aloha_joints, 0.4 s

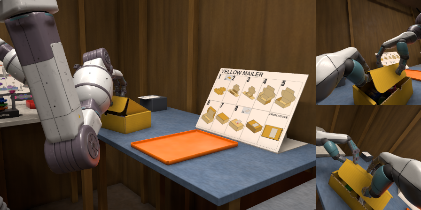R joints 20 13 -26 126 -3 -70 24, 601 -21 140, 31 12 -94, 93 15 32, 57, tips 21 19 153, 30 96 154, 6 97 154. L joints 85 53 -115 100 65 36 26, 639 76 134, 21 -80 -56, -60 35 -72, 1, tips 18 -46 152, 25 -67 153, 6 -68 152. Torso joints 530. Base. Camera -427 -907 362, 83 53 -19, 54 -84 0
[1.492, 0.927, -2.007, 1.740, 1.140, 0.630, 0.447, 0.01, 0.018, -0.046, 0.152, 0.025, -0.067, 0.153, 0.006, -0.068, 0.152, 0.348, 0.221, -0.462, 2.197, -0.058, -1.230, 0.421, 0.48, 0.021, 0.019, 0.153, 0.030, 0.096, 0.154, 0.006, 0.097, 0.154, 0.530, 0.000, 0.000, 0.000]

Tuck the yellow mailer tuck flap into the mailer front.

[1.446, 0.923, -1.988, 1.720, 1.098, 0.681, 0.343, 0.00, 0.023, -0.078, 0.138, 0.029, -0.047, 0.145, 0.007, -0.061, 0.149, 0.327, 0.242, -0.468, 2.188, -0.037, -1.188, 0.407, 0.38, 0.022, 0.027, 0.153, 0.030, 0.091, 0.154, 0.006, 0.094, 0.154, 0.530, 0.000, 0.000, 0.000]
